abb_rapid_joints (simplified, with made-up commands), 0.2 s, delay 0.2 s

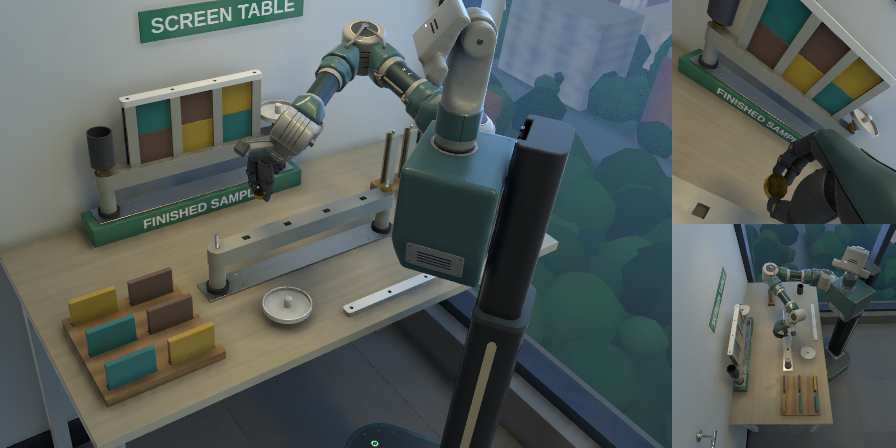R joints 103 37 -104 128 -114 102 -52, 454 -93 192, -1 1 -100, 78 -63 -1, 20, tips 15 27 125, 24 64 125, 6 61 125, -10 43 56, -22 42 51. Torso joints 641. Base. Camera -114 1119 1073, 25 -77 -58, -93 -36 7
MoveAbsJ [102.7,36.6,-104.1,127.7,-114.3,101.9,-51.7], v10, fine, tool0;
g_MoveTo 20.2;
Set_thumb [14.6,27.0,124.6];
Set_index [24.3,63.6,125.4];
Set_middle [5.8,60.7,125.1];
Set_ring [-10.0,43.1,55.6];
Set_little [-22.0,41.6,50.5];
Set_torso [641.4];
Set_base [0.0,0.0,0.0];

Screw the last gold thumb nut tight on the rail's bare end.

MoveAbsJ [101.7,23.5,-101.5,117.9,-116.2,96.0,-61.4], v300, fine, tool0;
g_MoveTo 5.2;
Set_thumb [15.9,40.6,121.4];
Set_index [22.6,55.9,123.5];
Set_middle [5.5,56.0,122.8];
Set_ring [-10.2,43.3,55.6];
Set_little [-21.4,41.1,50.7];
